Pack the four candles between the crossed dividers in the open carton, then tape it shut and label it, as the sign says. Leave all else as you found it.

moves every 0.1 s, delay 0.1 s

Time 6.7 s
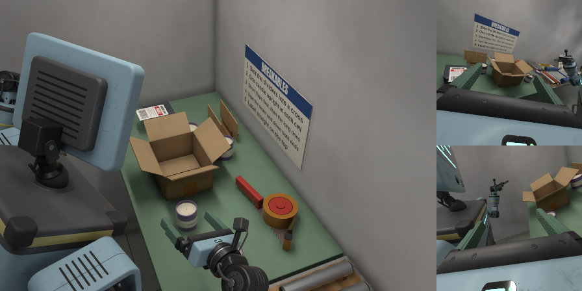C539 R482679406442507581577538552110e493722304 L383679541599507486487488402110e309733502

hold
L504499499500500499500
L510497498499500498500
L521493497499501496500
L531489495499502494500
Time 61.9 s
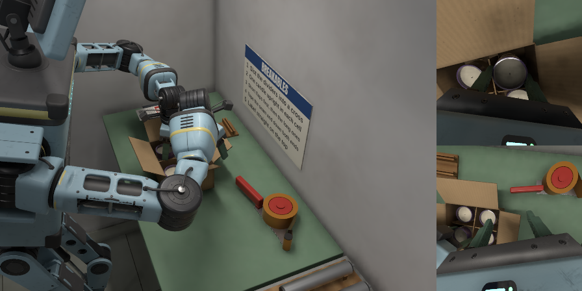C539 R500698490525594523569500427072e479662401 L458727521485599495506505600065e420669586

hold
L501497501
L499495501500502500500
L498496502500507500500
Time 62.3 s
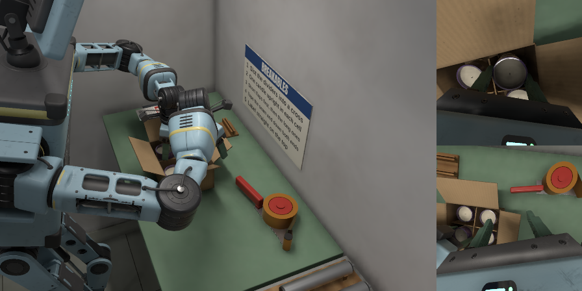C539 R499698490525594523569500427072e479662401 L458727521485599496506505600065e420668586

L497498503500511500500
L496499503500513500500
L496500503500512500500
L497501503500510501500
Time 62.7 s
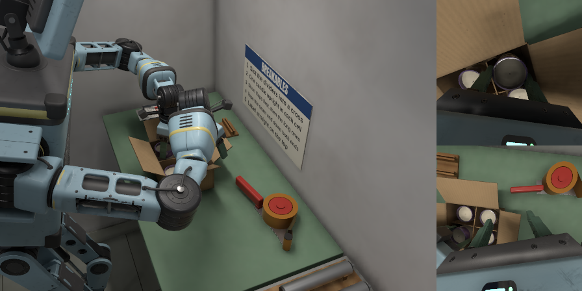C539 R499698490525594523569500427072e479662401 L457726522485599498519505598065e420668586

L498503502500506501500
L499504500
L500505500
L500505500
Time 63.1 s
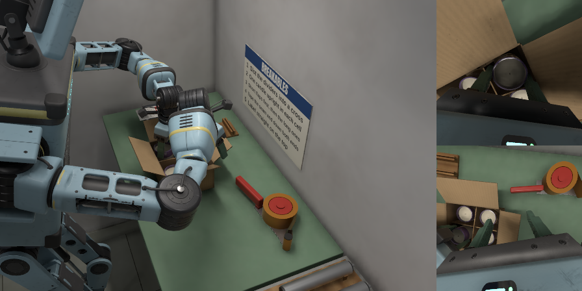C539 R499698490525594523569500427072e479662401 L456728523484599499529506596065e420668586

L500506500
L500505499
L500506499
L500508499499501500500
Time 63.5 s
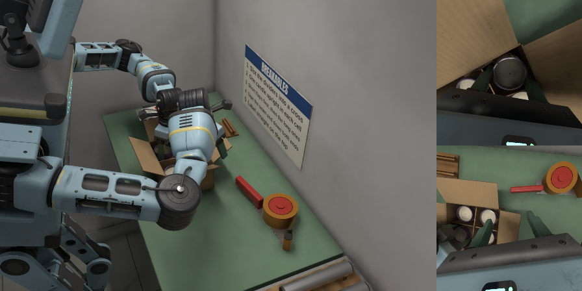C539 R499698490525594524569500427072e479662401 L456730522484599500529505596065e420669586

L500506501
L500504500
L500504500
L500504500
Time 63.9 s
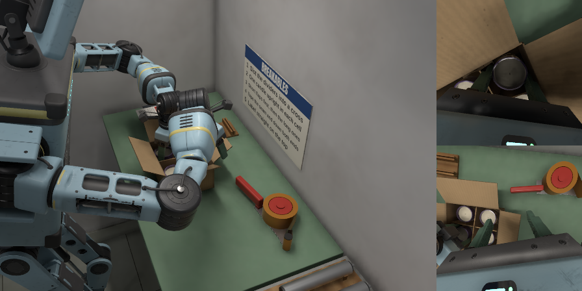C539 R499698490525594523569500427072e479662401 L456732523484599499529505595065e420670585

hold
hold
hold
R500500500500500500460 L499501500500500500510
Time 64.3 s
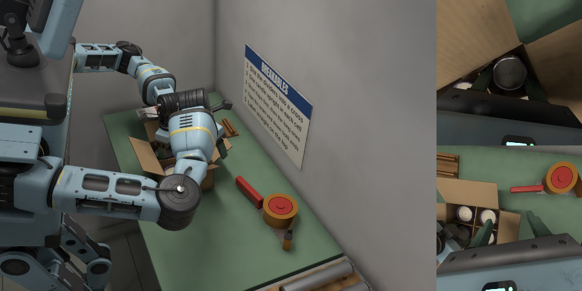C539 R499698490525594524569500427072e479662401 L456733522484599499529505595065e419670585

R500500500500500500460 L499501500500500500506
R500500500500500500460 L500501501
R500500500500500500460
R500500500500500500473
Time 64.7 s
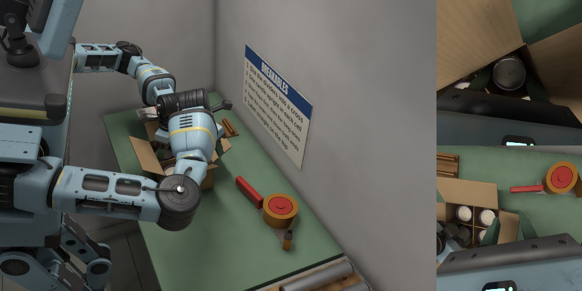C539 R499698490525594524569500428026e479662401 L456733522484599499529505595071e419670585

hold
hold
hold
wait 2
R499501498500499500500 L500498500
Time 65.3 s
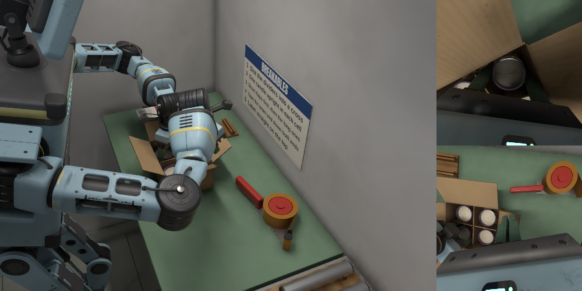C539 R499698490525594524569500427003e479662401 L456733523484599499529505595071e419670585

R495502494501497500500 L500494500
R490505488502494499500 L500487500
R484508479504490497500 L500478501
R478512471505486496500 L501470502500498500500
